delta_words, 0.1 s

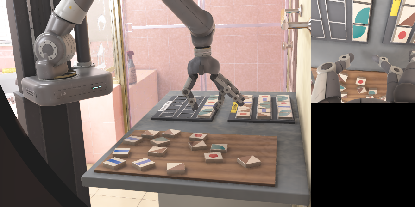R 155 397 1408, 2 100 0, 97 -2 -24, 52, tips 0 -39 176, 30 124 157, 0 36 178, -30 125 157. Base. Camera 472, -1 26 96, 100 6 0

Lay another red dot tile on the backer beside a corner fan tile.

R left 3 up 2 near 53 ccw 2t500500500i500500500m500500500r500500500 B500500500
